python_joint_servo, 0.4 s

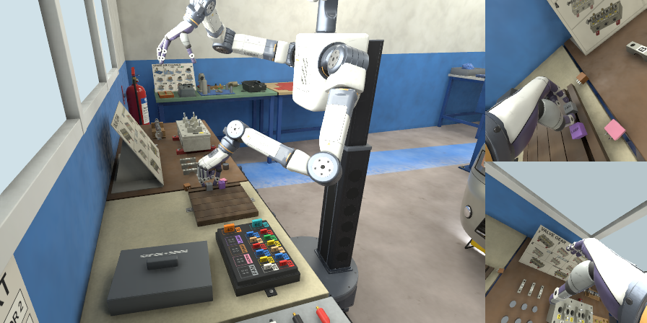R joints 100 24 -69 92 -115 99 -118, 595 -63 1261, 0 0 -100, 100 0 0, 96, tips 15 -12 123, 21 106 124, 4 106 125, -13 107 122, -28 104 102. L joints 18 26 -40 110 2 -80 51, 517 143 848, 4 1 -100, -99 -11 -4, 15, tips 15 -25 124, 15 -68 126, 7 -43 74, -10 -40 66, -21 -39 59. Torso joints 763. Base. Camera 579 1133 1352, -17 -90 -39, -98 19 0
right.servo_j([1.737, 0.427, -1.210, 1.614, -2.003, 1.723, -2.068])
right.gripper.move(0.096)
right.move_thumb(0.015, -0.012, 0.123)
right.move_index(0.021, 0.106, 0.124)
right.move_middle(0.004, 0.106, 0.125)
right.move_ring(-0.013, 0.107, 0.122)
right.move_little(-0.028, 0.104, 0.102)
left.servo_j([0.307, 0.458, -0.703, 1.926, 0.026, -1.397, 0.891])
left.gripper.move(0.015)
left.move_thumb(0.015, -0.025, 0.124)
left.move_index(0.015, -0.068, 0.126)
left.move_middle(0.007, -0.043, 0.074)
left.move_ring(-0.010, -0.040, 0.066)
left.move_little(-0.021, -0.039, 0.059)
torso.move(0.763)
base.move(0.000, 0.000, 0.000)

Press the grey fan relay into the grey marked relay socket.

left.servo_j([0.302, 0.458, -0.704, 1.917, 0.021, -1.385, 0.893])
left.gripper.move(0.010)
left.move_thumb(0.015, -0.030, 0.124)
left.move_index(0.015, -0.062, 0.126)
left.move_little(-0.022, -0.039, 0.060)
